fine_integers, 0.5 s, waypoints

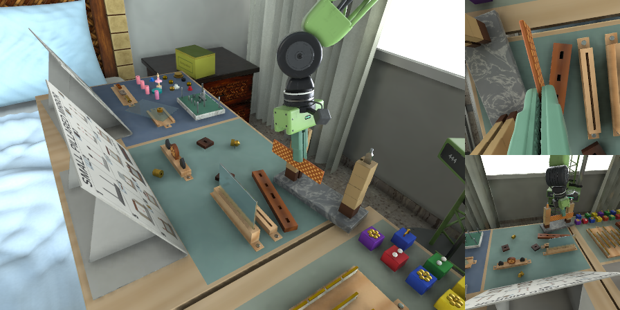R 756 135 161, -13 24 -96, 82 57 3, 3. Base. Camera 957 686 585, -6 -80 -59, -100 4 4
75644,13493,16086,-13352,-25756,-2305,251,0,0,0

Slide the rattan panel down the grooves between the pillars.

66172,10084,21204,-12363,-26061,-1744,0,-2,3,-1
